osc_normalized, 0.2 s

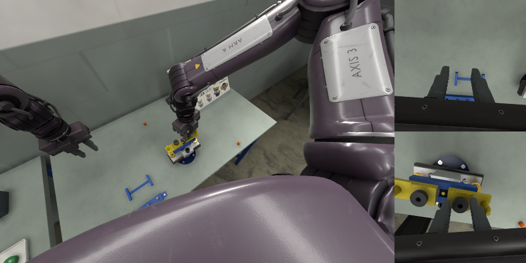R 426 -72 182, -1 0 -100, 57 -82 -1, 30. L 435 304 231, 0 0 -100, 33 -94 0, 34. Base. Camera 123 -19 678, 52 -16 -84, -30 -96 0

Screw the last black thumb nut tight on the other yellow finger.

[-0.001, 0.002, -0.004, 0.000, 0.001, 0.665, 0.46, 0.000, 0.000, 0.000, 0.000, 0.000, 0.000, 0.39, 0.000, 0.000, 0.000]
